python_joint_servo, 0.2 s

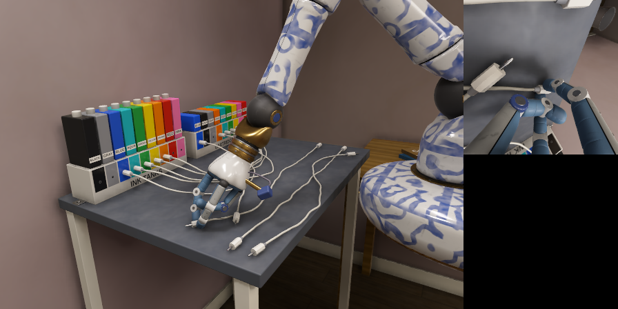R joints -19 37 17 120 -43 -10 15, 459 343 13, 29 50 -82, 41 70 58, 18, tips 0 26 111, 11 6 148, -12 6 149. Torso joints 536. Base. Camera 36 803 352, 57 -76 -31, -81 -59 -4
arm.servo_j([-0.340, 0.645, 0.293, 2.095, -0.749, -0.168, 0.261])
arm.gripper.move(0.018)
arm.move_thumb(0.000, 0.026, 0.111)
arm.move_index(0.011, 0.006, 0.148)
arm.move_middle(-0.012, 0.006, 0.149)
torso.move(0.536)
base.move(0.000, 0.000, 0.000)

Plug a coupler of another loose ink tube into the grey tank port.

arm.servo_j([-0.342, 0.650, 0.291, 2.092, -0.749, -0.164, 0.260])
arm.gripper.move(0.004)
arm.move_thumb(0.000, 0.028, 0.104)
arm.move_index(0.000, 0.000, 0.143)
arm.move_middle(-0.001, 0.002, 0.144)
